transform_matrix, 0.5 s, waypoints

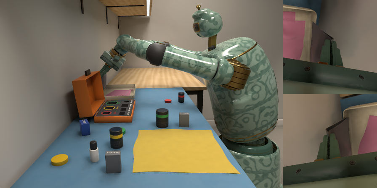R 800 -198 920, 64 5 -77, -77 -5 -64, 3. L 779 19 920, 65 5 -76, 76 5 65, 3. Base. Camera 452 1104 1087, 10 -96 -24, -99 -10 -3
right matrix: 0.067 -0.766 0.639 0.800 -0.998 -0.049 0.046 -0.198 -0.003 -0.641 -0.768 0.920; gripper: 0.003
left matrix: -0.067 0.761 0.646 0.779 0.998 0.048 0.047 0.019 0.005 0.647 -0.762 0.920; gripper: 0.003
base: 0.000 0.000 0.000

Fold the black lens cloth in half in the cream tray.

right matrix: 0.067 -0.763 0.643 0.801 -0.998 -0.050 0.045 -0.198 -0.003 -0.645 -0.764 0.918; gripper: 0.000
left matrix: -0.068 0.760 0.646 0.780 0.998 0.049 0.047 0.019 0.004 0.648 -0.762 0.918; gripper: 0.000
